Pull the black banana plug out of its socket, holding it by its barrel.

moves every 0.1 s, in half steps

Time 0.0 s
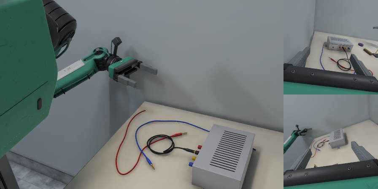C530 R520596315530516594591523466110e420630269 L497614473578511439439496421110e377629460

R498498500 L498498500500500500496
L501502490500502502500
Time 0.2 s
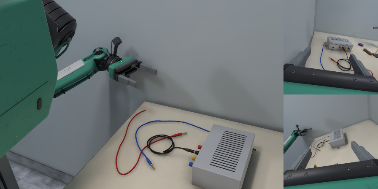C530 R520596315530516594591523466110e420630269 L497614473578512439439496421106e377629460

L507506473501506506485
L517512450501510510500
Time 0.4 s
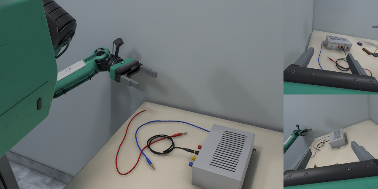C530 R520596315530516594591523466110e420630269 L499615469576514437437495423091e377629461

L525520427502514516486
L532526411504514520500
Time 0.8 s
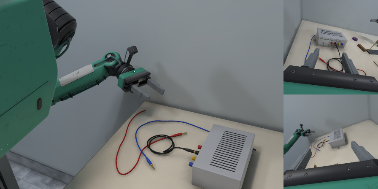C530 R520596315530516594591523466110e420630269 L506620450567526430431486429062e382631466

L535534400506508524486e547526512
L535536402508502525500e552530501
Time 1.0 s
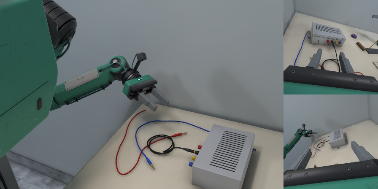C530 R520596315530516594591523466110e420630269 L509623442564531429430483430048e386633467

L537538404513498527486e557536490
L538540410516492525500e563540470
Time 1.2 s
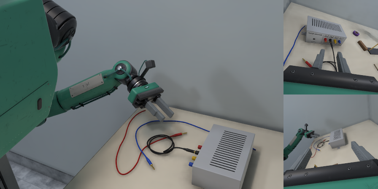C530 R520596315530516594591523466110e420630269 L514628430560542432434479428034e392637466

L538542418520486522495
L532536439518486518500
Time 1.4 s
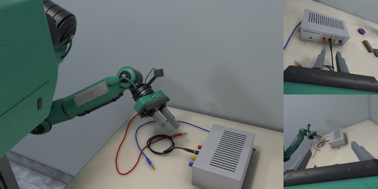C530 R520596315530516594591523466110e420630269 L518633422560551439439479423029e398641461

L526528461515488513500
L516518480511492507500
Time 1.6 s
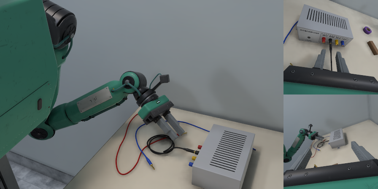C530 R520596315530516594591523466110e420630269 L521636418561556444443481420029e403644457

L505508493504496504500
hold
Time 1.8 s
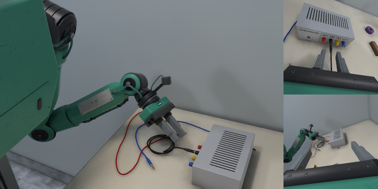C530 R520596315530516594591523466110e420630269 L521636418561557445444481419029e404645455

hold
hold
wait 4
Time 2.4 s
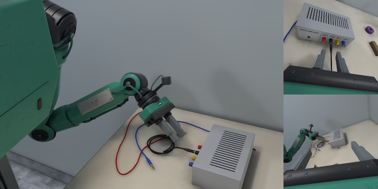C530 R520596315530516594591523466110e420630269 L521636418560557445444481419029e404645455

L505506491502494504497
L514514483505488510494
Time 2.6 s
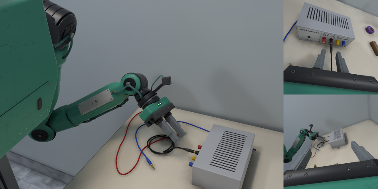C530 R520596315530516594591523466110e420630269 L521637417561558446446481418026e405645454

L522522474507484511500
L526526475507486509500
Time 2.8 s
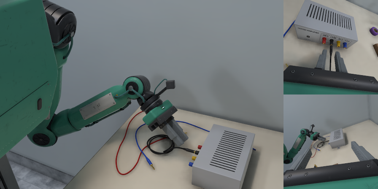C530 R520596315530516594591523466110e420630269 L524639415561562451451481415023e408646449

L522522480
L517518486500496502500
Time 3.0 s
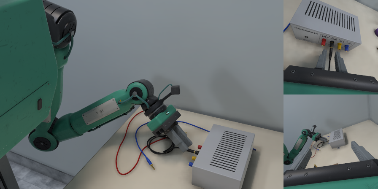C530 R520596315530516594591523466110e420630269 L526641413561564454454481413023e410647445

L507508493500498500500
L502502498
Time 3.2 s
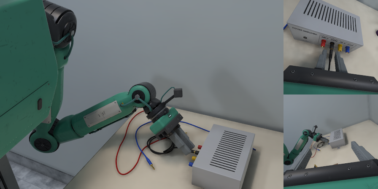C530 R520596315530516594591523466110e420630269 L528643411561564454455481413023e410648444

hold
L498500502500500500477
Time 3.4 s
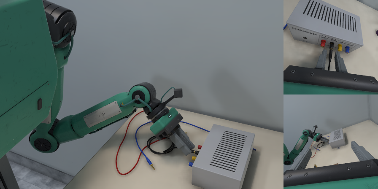C530 R520596315530516594591523466110e420630269 L528643411561564454455481413023e410648444

hold
hold
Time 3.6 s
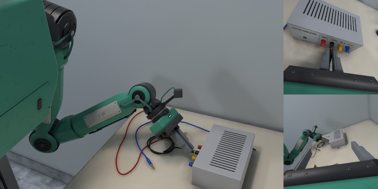C530 R520596315530516594591523466110e420630269 L528643411561564454455481413008e410648444

hold
hold
L494498503
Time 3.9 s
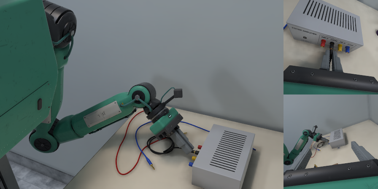C530 R520596315530516594591523466110e420630269 L528643411561564454455481413008e410648444

L489498507
L481498510
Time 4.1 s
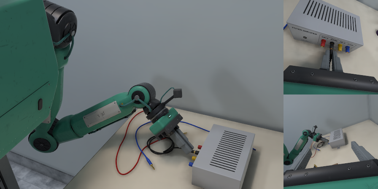C530 R520596315530516594591524466110e420630269 L528643411562564454455481413008e410647444

L473498515
L469498517
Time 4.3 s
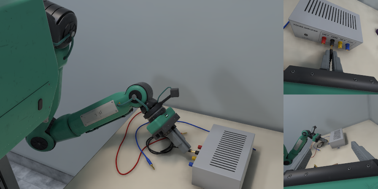C530 R520596315530516594591523466110e420630269 L525643413562564454455481413008e407647445

L471500515
L479508512
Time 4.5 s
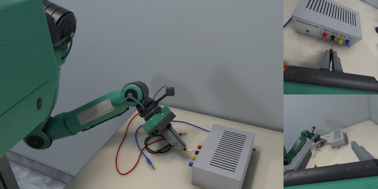C530 R519596316530516594591523466110e420630269 L522643414562564455455481413008e404646446

L483520508e472490499
L490524505e477492494
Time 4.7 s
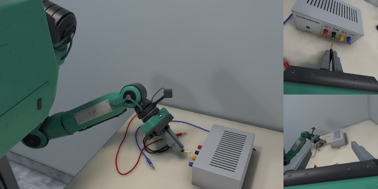C530 R520596315530516594591523466110e420630269 L521646415561564454455481413008e401645447

L492522505
L496518504
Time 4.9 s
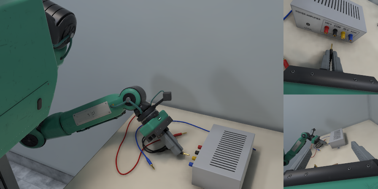C530 R520596315530516594591523466110e420629269 L520648415561564454455481413008e399644446

L498514502
hold
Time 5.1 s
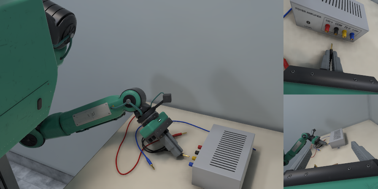C530 R520596315530516594591523466110e420629269 L520650415561564454455481413008e398643446

hold
hold
L498500500500500500516
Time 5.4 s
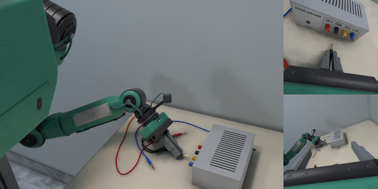C530 R520596315530516594591523466110e420630269 L520650415561564454455481413008e398643446

hold
hold
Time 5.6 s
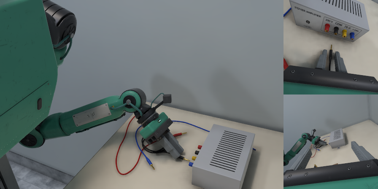C530 R520596315530516594591523466110e420630269 L520650415561564454455481413024e398643446

L498498502
L498492504
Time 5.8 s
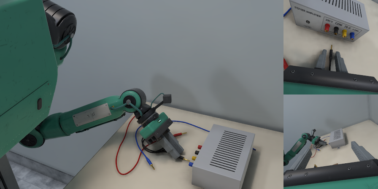C530 R520596315530516594591523466110e420630269 L520650415561565454455481413024e398643446

L498480504498502498500
L499464510498506496507
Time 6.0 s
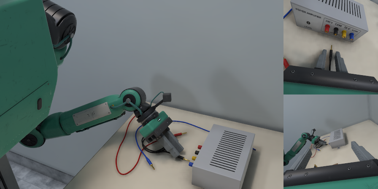C530 R520596315530516594591523466110e420630269 L520648415561564454455481413024e399643447

L500448522497508494500
L503436536497510492506
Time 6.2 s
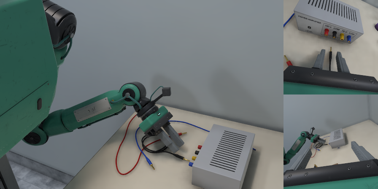C530 R520596315530516594591523466110e420630269 L520643417561563452452481414031e401644451

L507430548495512492500
L507432554495514492507
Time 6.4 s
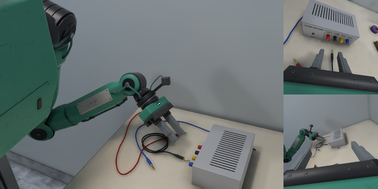C530 R520596315530516594591523466110e420630269 L521636422561560448448482417037e404644458

L509440555495512492500e540498564
L509454547497510494506e531496547
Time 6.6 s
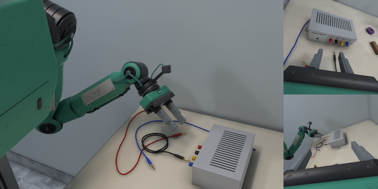C530 R520596315530516594591523466110e420630269 L521631426560559445444482419044e408643465

L505466536498506496500e524496536
L502480522498504498500
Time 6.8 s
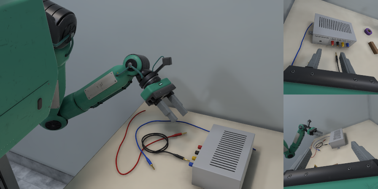C530 R520596315530516594591523466110e420629269 L522626432559557443441482421050e411643469

L499492510
hold
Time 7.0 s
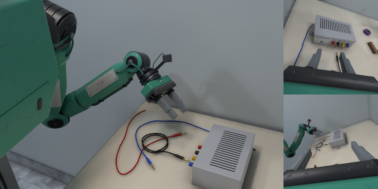C530 R520596315530516594591523466110e420630269 L522625433559556442440482422050e411643471

hold
hold
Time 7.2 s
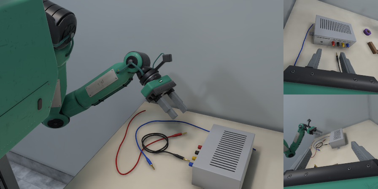C530 R520596315530516594591523466110e420630269 L523625433559556442440482422050e411643471

hold
hold
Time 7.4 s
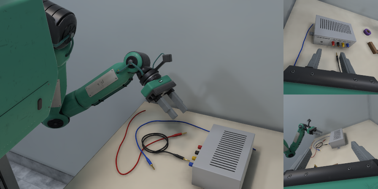C530 R520596315530516594591523466110e420630269 L523625433559556442440482422050e411643471

hold
hold
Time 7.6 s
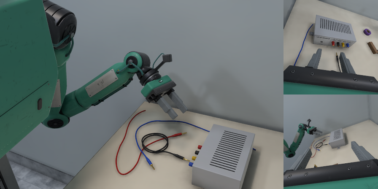C530 R520596315530516594591523466110e420630269 L523625433559556442440482422050e411643471

hold
hold
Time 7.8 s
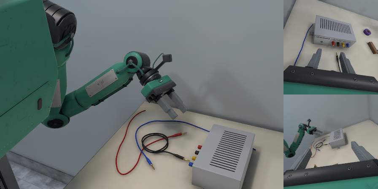C530 R520596315530516594591523466110e420630269 L523625433559556442440482422050e411643471

done
